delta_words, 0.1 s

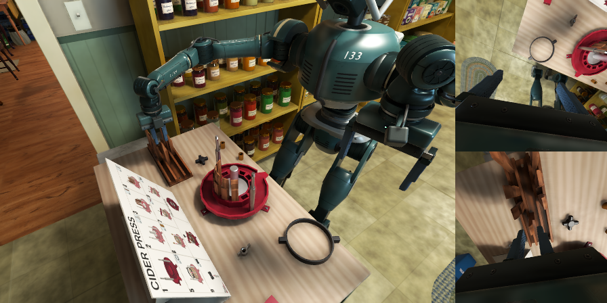R -271 538 694, -1 100 0, 86 0 51, 25. L 277 342 331, 1 100 0, -68 0 74, 110. Base. Camera 1438, -2 66 75, 100 4 0

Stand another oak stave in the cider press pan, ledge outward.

R right 1 down 21 tipaway 0 L right 0 B500500500
